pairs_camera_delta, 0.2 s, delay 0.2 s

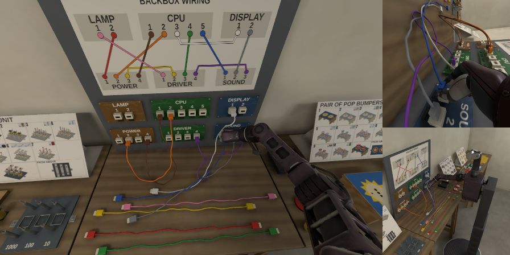R 160 56 755, -10 10 99, -99 4 -11, 8, tips 13 25 105, 13 52 106, 6 38 52, -8 36 47, -18 35 43. Base. Head -4 43. Camera 1525, 0 -73 -68

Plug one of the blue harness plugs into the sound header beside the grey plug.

position x=+0 y=-3 z=+2 rotation rx=-0.6 ry=+0.4 rz=-0.5 grip=-8 thumb thumb_x=+3 thumb_y=+23 thumb_z=-8 index index_x=+5 index_y=-23 index_z=-10 middle middle_x=+0 middle_y=+0 middle_z=+0 ring ring_x=+0 ring_y=+0 ring_z=+0 little little_x=+0 little_y=+0 little_z=+1 | base forward=+0 left=+0 turn_left=+0.0 | head pan=-0.1 tilt=+0.0
